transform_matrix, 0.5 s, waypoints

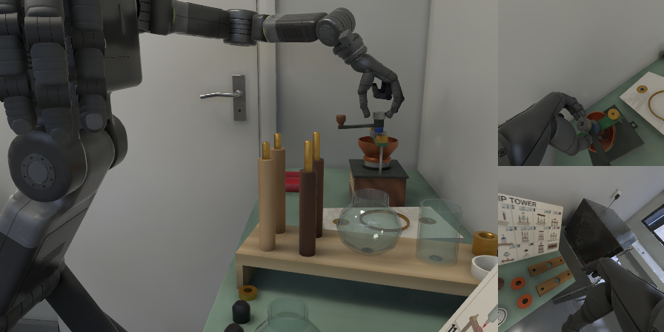R 287 -500 348, 0 0 -100, 50 -87 0, 96, tips 15 -12 123, 21 106 124, 4 106 125, -13 107 122, -28 104 102. L 585 280 227, -1 0 -100, -100 0 1, 35, tips 15 -22 125, 24 -72 125, 6 -72 125, -10 -40 66, -21 -39 60. Base. Camera 440 -759 377, -15 95 -26, 99 15 -3
right matrix: 0.865 0.501 -0.003 0.287 0.501 -0.865 0.003 -0.500 -0.001 -0.004 -1.000 0.348; gripper: 0.096; thumb: 0.015 -0.012 0.123; index: 0.021 0.106 0.124; middle: 0.004 0.106 0.125; ring: -0.013 0.107 0.122; little: -0.028 0.104 0.102
left matrix: -0.001 -1.000 -0.005 0.585 -1.000 0.001 0.001 0.280 -0.001 0.005 -1.000 0.227; gripper: 0.035; thumb: 0.015 -0.022 0.125; index: 0.024 -0.072 0.125; middle: 0.006 -0.072 0.125; ring: -0.010 -0.040 0.066; little: -0.021 -0.039 0.060
base: 0.000 0.000 0.000

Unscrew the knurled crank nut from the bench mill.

right matrix: 0.865 0.501 -0.003 0.288 0.501 -0.865 0.003 -0.500 -0.001 -0.004 -1.000 0.348
left matrix: -0.737 -0.675 0.002 0.588 -0.675 0.737 -0.007 0.282 0.003 -0.006 -1.000 0.227; thumb: 0.015 -0.021 0.125; little: -0.022 -0.040 0.059
